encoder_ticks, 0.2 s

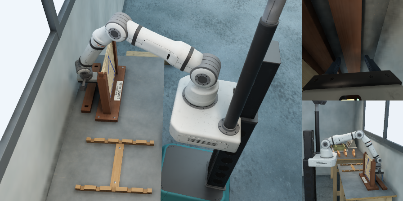R joints 7 67 82 -39 31 107, 677 -148 28, 6 -34 -94, 99 17 0, 74. Torso joints 603. Base. Camera 109 902 1242, 13 -63 -76, -98 -21 1
2127,2811,2976,1608,2406,3261,74,603,0,0,2048

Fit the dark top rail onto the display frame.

2127,2822,2970,1601,2401,3268,74,603,0,0,2048
